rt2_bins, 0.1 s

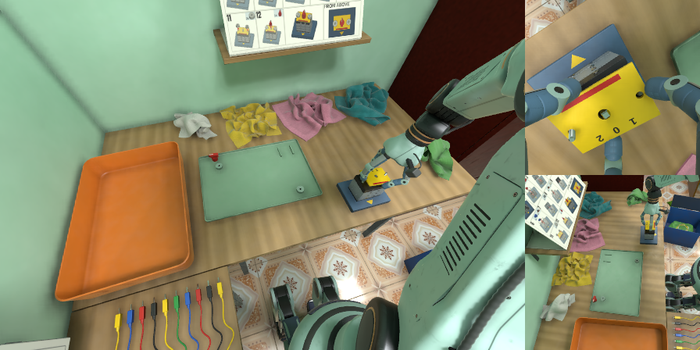R 331 -197 115, -3 28 -96, 82 55 13, 64, tips 0 -39 147, 35 20 146, -34 21 146. Base. Camera 47 197 633, 55 -10 -83, -18 -98 0

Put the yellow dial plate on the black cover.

0 128 128 129 124 128 128 167 128 128 128 128 128 128 128 128 128 128 128 128
